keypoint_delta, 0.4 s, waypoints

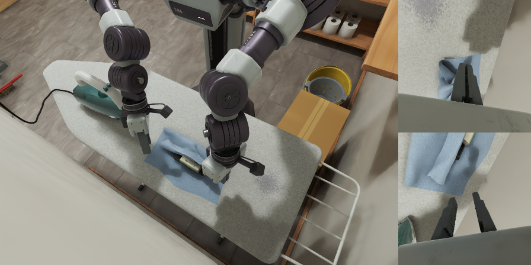R -215 625 291, -1 91 -43, 20 -41 -89, 35. L 7 629 188, -4 99 -16, -67 -15 -72, 2. Camera 1567, -8 88 47, 100 9 0

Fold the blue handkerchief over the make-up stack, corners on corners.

R500500500 L499539480487498496507498480
